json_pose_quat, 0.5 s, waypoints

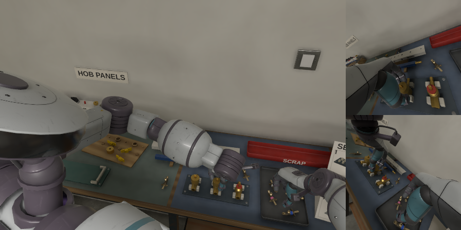R 689 -323 98, 3 12 -99, 70 70 11, 28, tips 21 24 153, 22 91 155, 9 54 93. L 649 -89 62, 1 0 -100, -65 -76 -1, 36, tips 21 -29 154, 34 -85 155, 9 -86 155. Base. Camera -62 -386 954, 66 47 -59, 56 -83 -3
{"right": {"position": [0.689, -0.323, 0.098], "rotation": [0.010, -0.379, -0.923, -0.061], "gripper": 0.028, "thumb": [0.021, 0.024, 0.153], "index": [0.022, 0.091, 0.155], "middle": [0.009, 0.054, 0.093]}, "left": {"position": [0.649, -0.089, 0.062], "rotation": [0.003, -0.937, 0.349, -0.005], "gripper": 0.036, "thumb": [0.021, -0.029, 0.154], "index": [0.034, -0.085, 0.155], "middle": [0.009, -0.086, 0.155]}, "base": [0.000, 0.000, 0.000]}

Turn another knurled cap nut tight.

{"right": {"thumb": [0.021, 0.025, 0.153], "middle": [0.009, 0.055, 0.093]}, "left": {"position": [0.648, -0.088, 0.062], "rotation": [0.003, -0.797, 0.604, -0.001], "gripper": 0.026, "thumb": [0.021, -0.035, 0.153], "index": [0.033, -0.080, 0.154], "middle": [0.009, -0.083, 0.153]}}
